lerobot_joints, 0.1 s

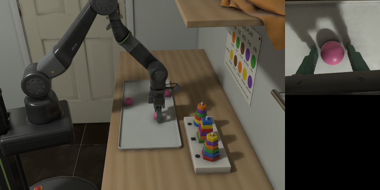R joints 6 51 87 0 41 7, 557 -113 823, 0 0 -100, -22 -98 0, 56. Torso joints 463. Base. Camera 154 -1232 1619, 25 83 -50, 95 -30 -3
{"j1.pos": 5.5, "j2.pos": 51.3, "j3.pos": 87.5, "j4.pos": 0.2, "j5.pos": 41.0, "j6.pos": 6.8, "grip.pos": 51, "t1.pos": 462.8, "forward.pos": 0.0, "left.pos": 0.0, "turn_left.pos": 0.0}

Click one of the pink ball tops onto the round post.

{"j1.pos": 5.5, "j2.pos": 51.4, "j3.pos": 87.2, "j4.pos": 0.3, "j5.pos": 41.2, "j6.pos": 6.8, "grip.pos": 28, "t1.pos": 462.8, "forward.pos": 0.0, "left.pos": 0.0, "turn_left.pos": 0.0}
